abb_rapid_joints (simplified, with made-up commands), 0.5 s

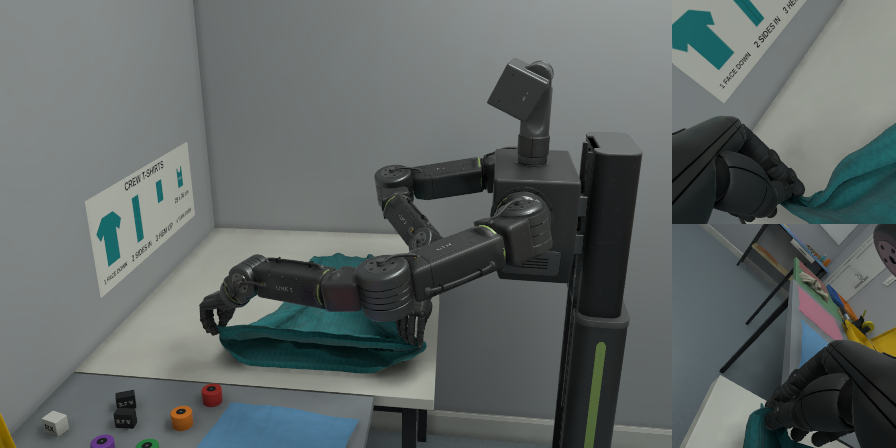R joints 84 -5 -103 112 42 -48 56, 266 238 87, 3 16 -99, 16 97 16, 0, tips 13 37 105, 19 45 106, 3 40 106, -11 39 102, -24 40 92. L joints 77 45 -84 67 87 -38 -5, 689 262 87, 13 -6 -99, -89 43 -15, 0, tips 11 -44 101, 18 -39 104, 2 -43 108, -11 -38 102, -23 -40 92. Torso joints 654. Base. Camera 143 1424 775, 22 -91 -34, -97 -23 -3
T_ROB_R: MoveAbsJ [84.0,-5.4,-102.7,112.5,42.3,-48.4,55.7], v10, fine, tool0;
T_ROB_R: g_MoveTo 0.0;
T_ROB_R: Set_thumb [13.2,36.5,105.4];
T_ROB_R: Set_index [18.7,45.4,106.3];
T_ROB_R: Set_middle [3.2,40.3,106.1];
T_ROB_R: Set_ring [-10.6,38.6,102.5];
T_ROB_R: Set_little [-23.5,39.7,92.1];
T_ROB_L: MoveAbsJ [77.5,44.7,-84.2,66.9,86.7,-38.4,-5.5], v10, fine, tool0;
T_ROB_L: g_MoveTo 0.0;
T_ROB_L: Set_thumb [10.6,-43.8,101.3];
T_ROB_L: Set_index [18.2,-38.6,104.3];
T_ROB_L: Set_middle [1.7,-43.1,107.9];
T_ROB_L: Set_ring [-10.7,-38.3,102.1];
T_ROB_L: Set_little [-23.5,-40.2,91.7];
Set_torso [653.5];
Set_base [0.0,0.0,0.0];

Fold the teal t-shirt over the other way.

T_ROB_R: MoveAbsJ [76.7,-8.8,-101.5,108.1,38.1,-52.4,53.9], v60, fine, tool0;
T_ROB_R: Set_thumb [18.6,74.9,83.3];
T_ROB_R: Set_index [15.5,24.2,95.7];
T_ROB_R: Set_middle [4.1,28.6,99.0];
T_ROB_R: Set_ring [-10.4,38.2,102.3];
T_ROB_R: Set_little [-23.4,40.4,92.1];
T_ROB_L: MoveAbsJ [75.1,44.4,-82.7,62.3,90.6,-37.3,-12.0], v50, fine, tool0;
T_ROB_L: g_MoveTo 0.6;
T_ROB_L: Set_thumb [17.5,-67.5,85.6];
T_ROB_L: Set_index [15.3,-22.1,94.8];
T_ROB_L: Set_middle [4.7,-28.4,99.7];
T_ROB_L: Set_ring [-10.6,-39.0,102.1];
T_ROB_L: Set_little [-23.3,-40.4,91.7];
Set_torso [652.5];
